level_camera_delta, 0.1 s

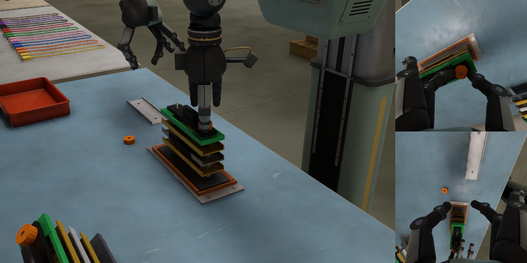R -130 305 998, 0 100 -1, 77 1 64, 38, tips 0 -29 145, 23 96 135, 0 27 146, -23 102 129. L 9 349 753, 0 100 -1, -3 -1 -100, 20, tips 0 20 144, 23 -88 141, 0 -17 146, -23 -88 141. Base. Camera 488, -1 45 90, 100 1 0

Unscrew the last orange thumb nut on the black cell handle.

R500500500500500500501t500500500i500504496m500501500r500499501 L500500500500501500501t500501500i500500500m500499500r500500500 B500500500
